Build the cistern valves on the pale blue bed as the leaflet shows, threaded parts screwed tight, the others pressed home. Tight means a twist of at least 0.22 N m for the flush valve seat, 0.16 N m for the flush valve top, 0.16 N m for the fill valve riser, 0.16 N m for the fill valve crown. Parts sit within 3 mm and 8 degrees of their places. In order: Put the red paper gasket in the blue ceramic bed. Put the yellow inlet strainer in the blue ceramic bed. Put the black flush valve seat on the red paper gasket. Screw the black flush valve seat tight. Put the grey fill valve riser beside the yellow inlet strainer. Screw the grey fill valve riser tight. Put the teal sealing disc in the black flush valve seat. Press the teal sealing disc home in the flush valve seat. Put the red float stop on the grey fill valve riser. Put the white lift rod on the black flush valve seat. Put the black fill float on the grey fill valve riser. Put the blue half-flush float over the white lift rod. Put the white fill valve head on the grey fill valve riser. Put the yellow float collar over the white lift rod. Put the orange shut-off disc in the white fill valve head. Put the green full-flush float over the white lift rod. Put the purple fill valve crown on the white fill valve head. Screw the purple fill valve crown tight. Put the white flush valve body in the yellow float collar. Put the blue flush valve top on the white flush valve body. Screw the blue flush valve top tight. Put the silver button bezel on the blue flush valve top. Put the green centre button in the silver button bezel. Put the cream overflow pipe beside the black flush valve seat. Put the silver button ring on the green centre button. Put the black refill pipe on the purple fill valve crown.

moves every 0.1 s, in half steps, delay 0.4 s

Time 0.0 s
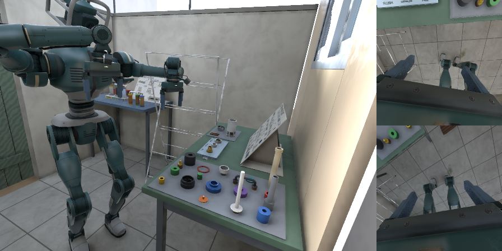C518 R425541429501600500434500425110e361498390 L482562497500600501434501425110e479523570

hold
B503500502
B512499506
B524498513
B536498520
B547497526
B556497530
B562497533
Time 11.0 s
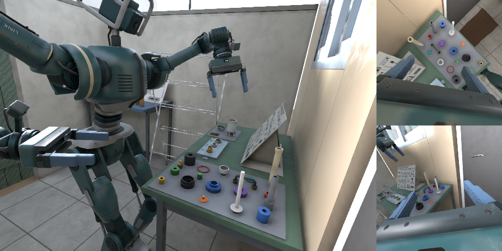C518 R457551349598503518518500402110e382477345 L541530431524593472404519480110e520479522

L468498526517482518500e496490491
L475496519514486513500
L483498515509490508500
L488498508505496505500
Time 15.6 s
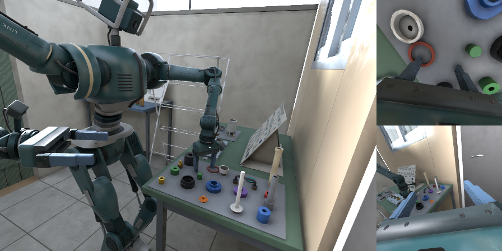C518 R457551349598503518518500402110e382477345 L528617443502600502413503451073e531519503

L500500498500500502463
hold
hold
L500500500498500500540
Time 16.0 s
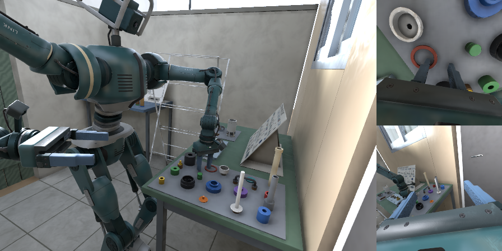C518 R457551349598503518518500402110e382477345 L527617443501600500413501451037e531519504

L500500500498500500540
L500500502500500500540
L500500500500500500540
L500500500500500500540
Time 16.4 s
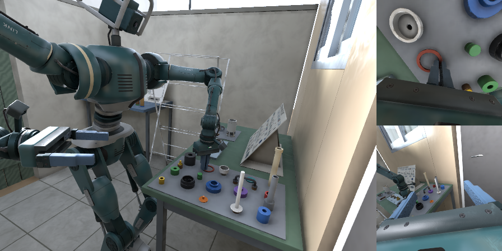C518 R457551349598503518518500402110e382477345 L527617442500600500413500451001e531519504

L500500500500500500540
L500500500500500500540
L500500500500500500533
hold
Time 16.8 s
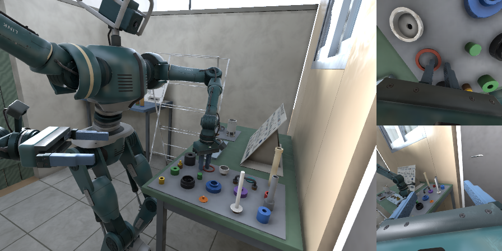C518 R457551349598503518518500402110e382477345 L527617443500600500413500451027e531519505

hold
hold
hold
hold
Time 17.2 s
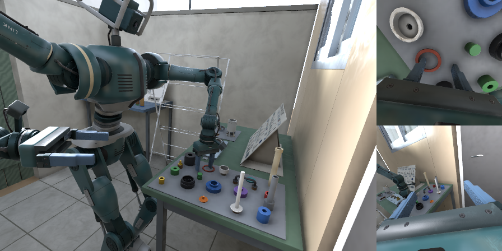C518 R457551349598503518518500402110e382477345 L527617443500600500413500451063e531519505

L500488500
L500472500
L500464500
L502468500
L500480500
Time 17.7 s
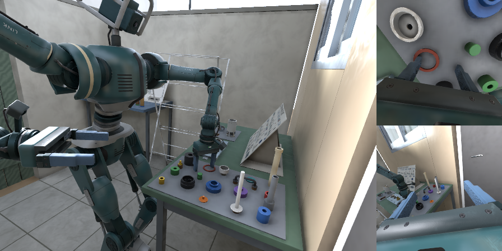C518 R457551349598503518518500402110e382477345 L527616443500600500413500451078e531519505

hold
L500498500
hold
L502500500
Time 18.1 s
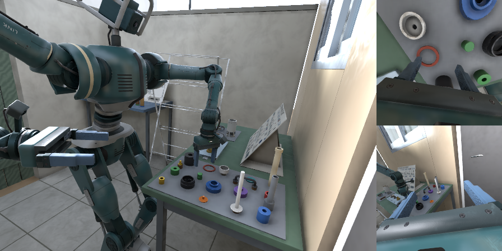C518 R457551349598503518518500402110e382477345 L527610443500600500413500451078e531516507

L511502506
L524502511
L532502515
L530502514
L520502510
hold
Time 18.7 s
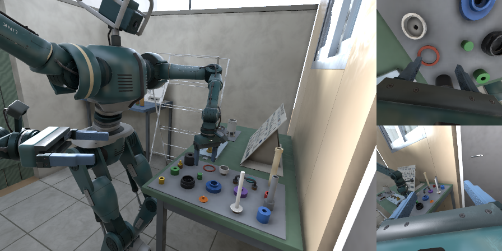C518 R457551349598503518518500402110e382477345 L528609443500600500413500451078e531515507

hold
hold
L500516500
L500532500e501512488
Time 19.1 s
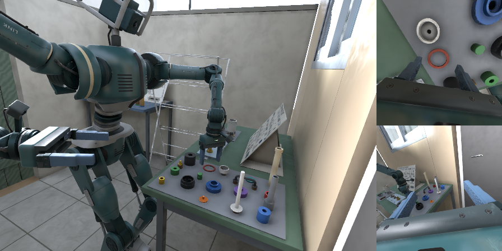C518 R457551349598503518518500402110e382477345 L533610446500600500413500451078e532516510

L500538500
L498530500500500500460
L500518500500500500460
L500506500500500498460
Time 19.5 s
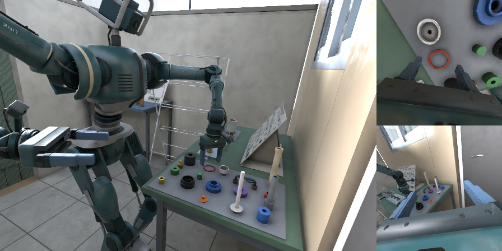C518 R457551349598503518518500402110e382477345 L533612446500600500413500451078e532517510

L500502500500500500460
L498500500500500500460
L500500500500500500490
L500500500500500500490
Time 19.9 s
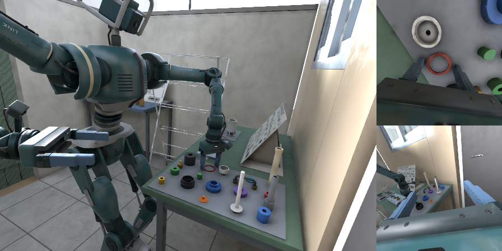C518 R457551349598503518518500402110e382477345 L534617446500600500413500451064e532520508

L500500500500500500490
hold
hold
hold
L503480507500502500500
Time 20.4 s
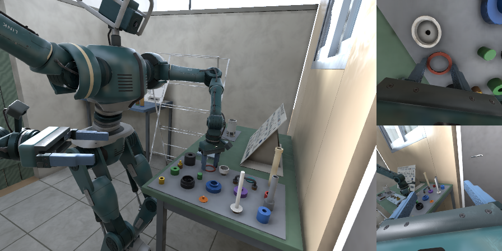C518 R457551349598503518518500402110e382477345 L533617446500600500413500451055e531520508

L506462520500504500500
L514454550500506500500
L520458580500510500500e493464582
L526462598500514500500e486468597
L526466601500514500500e477492610
L527474604500514500500
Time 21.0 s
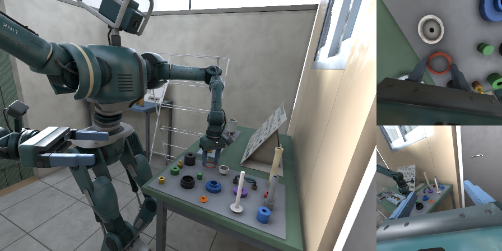C518 R457551349598503518518500402110e382477345 L534612449500600500412500453055e532517511

L527482606500514500500
L527490604500514498500
L529498604500514498500e452518590
L529506606502514500500
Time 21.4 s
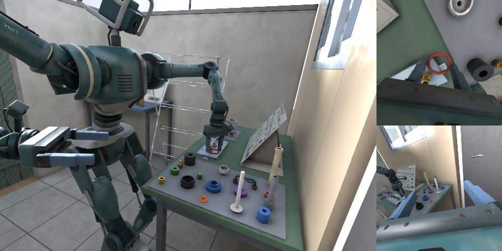C518 R457551349598503518518500402110e382477345 L539604469500600499408500461055e529512531

L528510608502514500500
L529512606500516498500
L528514602500514498500
L523514587500512498500
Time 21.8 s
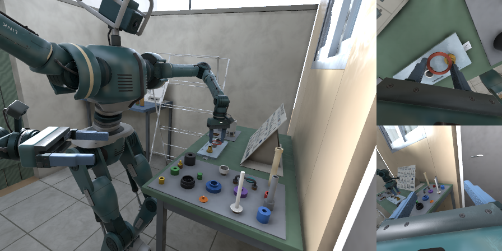C518 R457551349598503518518500402110e382477345 L544603491500600499404500471055e520514551

L519514565500510498500
L511510535
L503508513
hold
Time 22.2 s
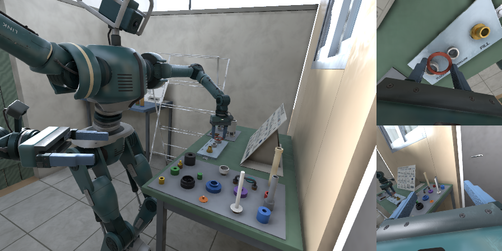C518 R457551349598503518518500402110e382477345 L550605513500600500402500481055e509517565

hold
hold
L498504502504500503500
L495508505505500505500
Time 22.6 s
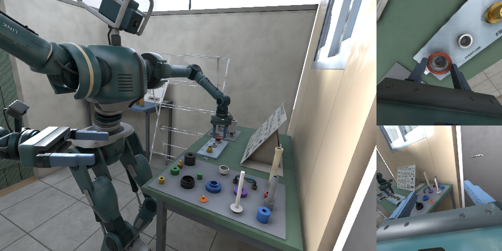C518 R457551349598503518518500402110e382477345 L551607520500600500401500485055e506518568

L495512503505500505500
L498512502
L500512500
L500512500
L500516500
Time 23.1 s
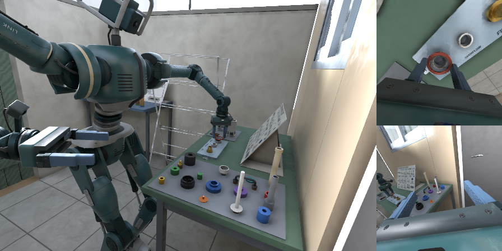C518 R457551349598503518518500402110e382477345 L551608520499600502401499485055e506518568

L500520500
L500520502
L500518502
L500512500
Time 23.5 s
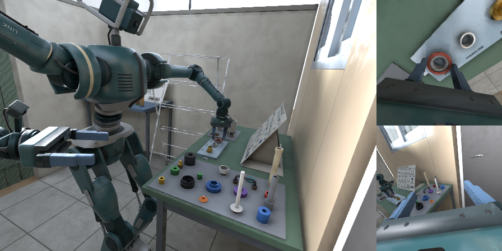C518 R457551349598503518518500402110e382477345 L551611520498600503401498485055e508519566

hold
hold
L500502500500500502515
L500500500
